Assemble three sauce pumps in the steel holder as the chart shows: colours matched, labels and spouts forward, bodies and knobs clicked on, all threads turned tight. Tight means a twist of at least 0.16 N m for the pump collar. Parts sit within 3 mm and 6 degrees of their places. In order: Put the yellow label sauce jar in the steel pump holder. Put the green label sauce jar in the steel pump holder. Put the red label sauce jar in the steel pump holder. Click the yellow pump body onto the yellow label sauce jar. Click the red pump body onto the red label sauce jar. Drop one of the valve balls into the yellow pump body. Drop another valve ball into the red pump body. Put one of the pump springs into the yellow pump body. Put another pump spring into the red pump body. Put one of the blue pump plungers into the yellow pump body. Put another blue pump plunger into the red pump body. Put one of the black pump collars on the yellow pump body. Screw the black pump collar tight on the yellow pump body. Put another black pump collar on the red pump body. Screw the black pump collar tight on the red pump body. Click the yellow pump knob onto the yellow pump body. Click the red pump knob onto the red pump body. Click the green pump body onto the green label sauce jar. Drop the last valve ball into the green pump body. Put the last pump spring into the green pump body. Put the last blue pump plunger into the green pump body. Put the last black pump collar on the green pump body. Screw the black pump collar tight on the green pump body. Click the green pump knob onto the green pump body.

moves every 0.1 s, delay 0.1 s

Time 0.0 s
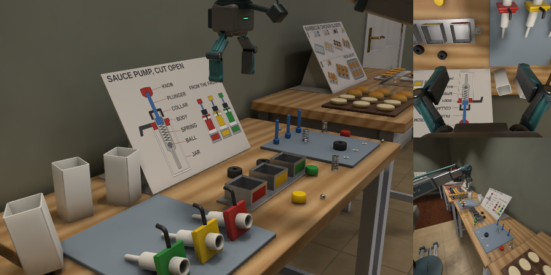C517 R508535459500600500441500419096e531485453

hold
R491501500500494500500
R478504500500484500500
R462508500500471500500
R450512501500460500489
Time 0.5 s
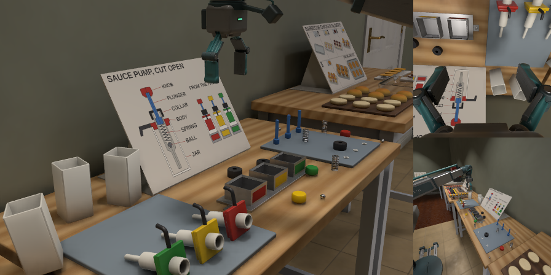C517 R502536459500600500456500410096e525486453

R445515501500453500500
R444516501500450500500
R446516500500449500500
R448516500500449500500
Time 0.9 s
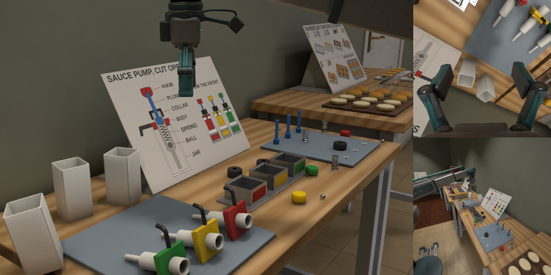C517 R482542459501600500514500401085e505490453

R450517500500449501500
R452518501500450501500
R452517500500450501500
R452518500500449500500
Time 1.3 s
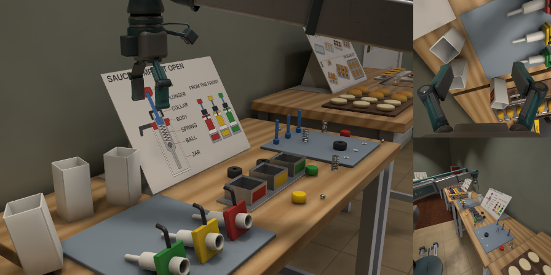C517 R464548459500600500570500428085e488495454

R452519500500449500500
R453521501500449500500
R453523501500449501500
R452525501500449501500
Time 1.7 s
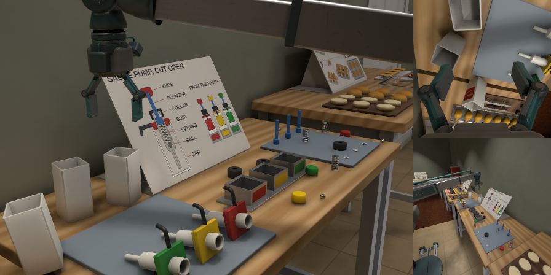C517 R447555459500600500599500484085e471502454

R452530500500449500500
R453535500500450500500
R461538500500455500500
R473537500500464501500
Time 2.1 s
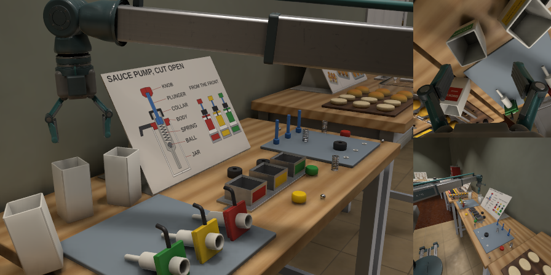C517 R431567459501600500590499543085e455512454

R486527500500477501500
R494515500500489501500
hold
R500500500500499500500
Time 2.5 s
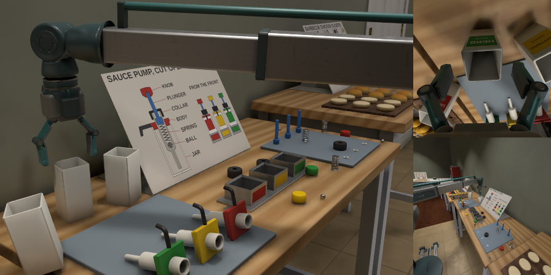C517 R427574459500600500579500561085e451519454

hold
hold
R500502500
R501511500500499500500
R502520499500497500500
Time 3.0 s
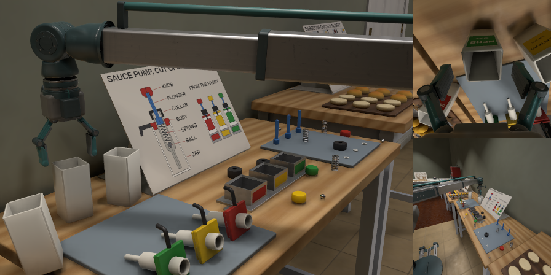C517 R427575459500600500579500562085e451519454

R501522499
R501518500
R500510500
hold
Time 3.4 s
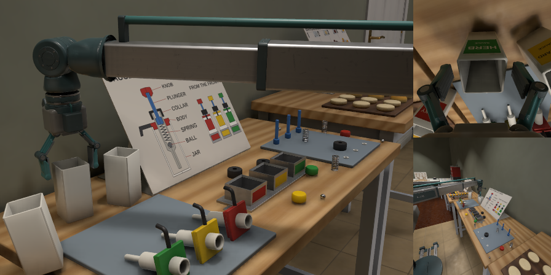C517 R427582459500600500577500563085e452525454

hold
R500500500500500500460
R500500500500500500460
R500500500500500500460
hold
R500500500500500500460
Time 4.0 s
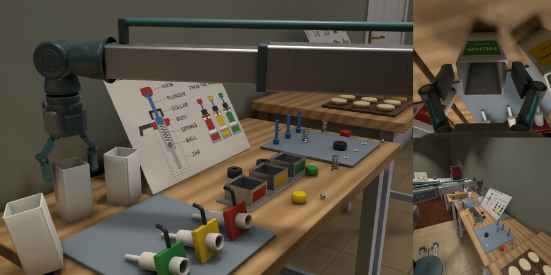C517 R427582459500600500577500563074e452526454

R500500500500500500460
R500500500500500500460
R500500500500500500490
R500500500500500500490
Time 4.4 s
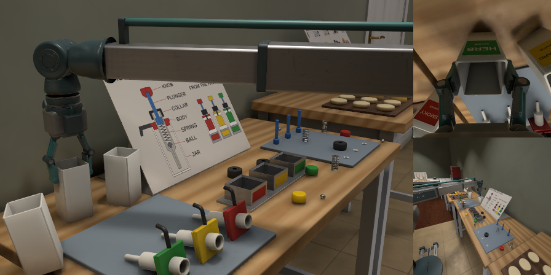C517 R427582459500600500577500563057e452526454

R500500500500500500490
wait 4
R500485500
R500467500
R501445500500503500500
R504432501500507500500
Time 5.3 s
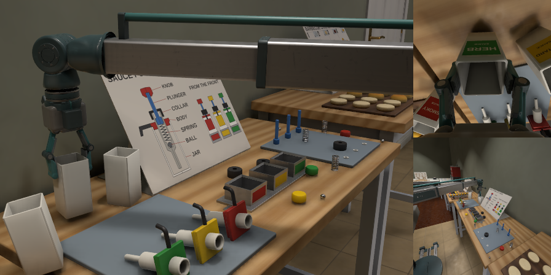C517 R427575459500600500577500563057e452517454

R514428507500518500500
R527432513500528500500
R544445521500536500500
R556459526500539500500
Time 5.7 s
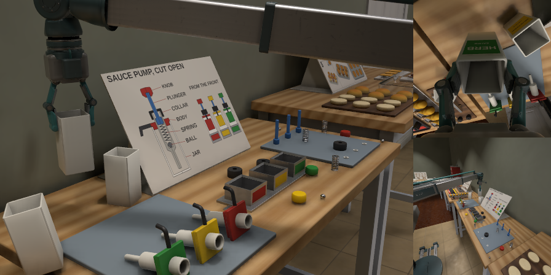C517 R433550462500600500590500543050e460495458

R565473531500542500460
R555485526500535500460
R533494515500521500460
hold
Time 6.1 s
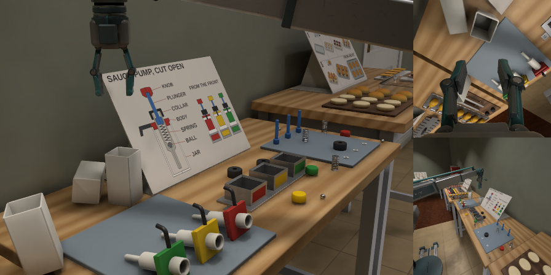C517 R454541472499600500600501497043e479489466

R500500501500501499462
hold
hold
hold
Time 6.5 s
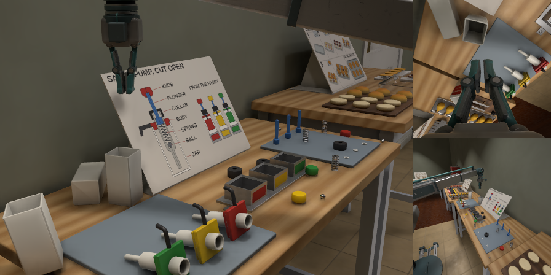C517 R455541472500600500600500494000e479489466

R497510502500502500500
R494523505500505500540
R490540507500509500540
R489552508500512500540
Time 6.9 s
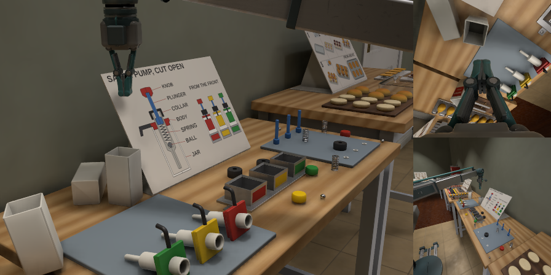C517 R454546473500600500600500491000e477495467

R490559507500514500540
R492559506500514500540
R495551504500511500540
R497538502500508500540
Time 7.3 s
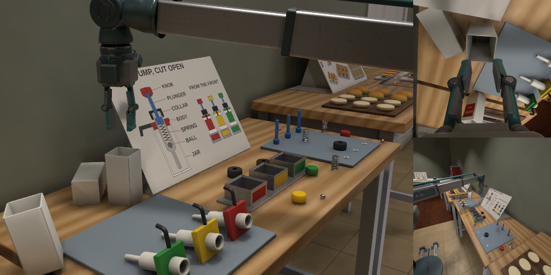C517 R450566476500600500597500474046e474513469

R500522500500504500532
R500510500
hold
hold
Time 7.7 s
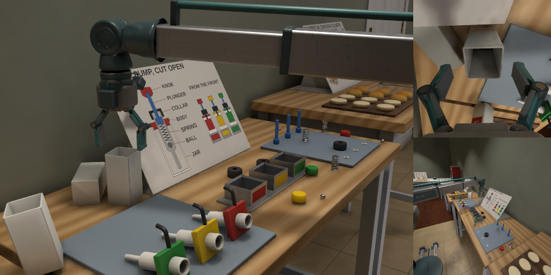C517 R450574476500600500595500470085e474518469

hold
R501511500500501501500
R503521501
R503524501
R501518501
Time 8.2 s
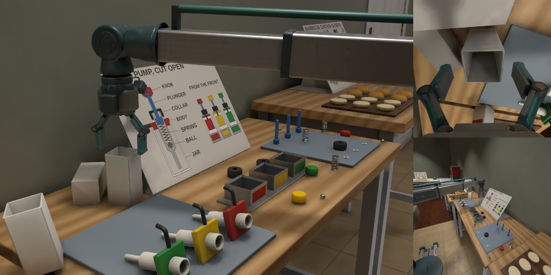C517 R450578476500600500595500469085e475523470

R500510500
hold
R500501500
R500500500500500500460
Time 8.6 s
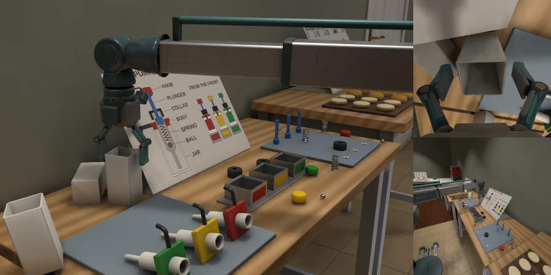C517 R451582476500600500595500469085e475526470

R500500500500500500460
R500500500500500500460
R500500500500500500460
R500500500500500500460
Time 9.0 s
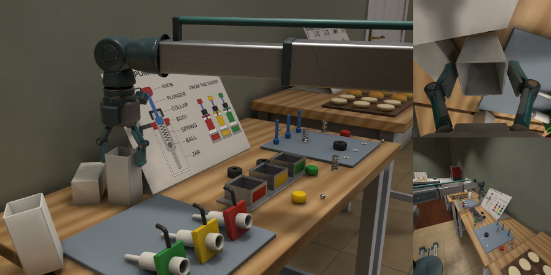C517 R451582476500600500595500469061e475526470

R500500500500500500460
R500500500500500500490
R500500500500500500490
R500500500500500500490
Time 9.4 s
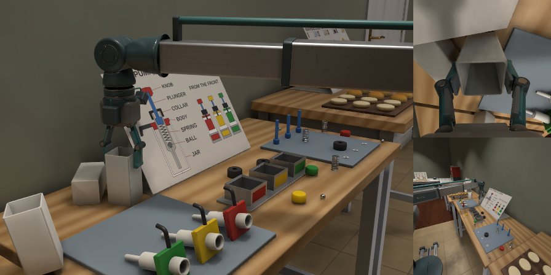C517 R451582476500600500595500469057e475526470

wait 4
R501484499500507500500
R503468498500515500500
R510452493500529500500
R519447488500540500500
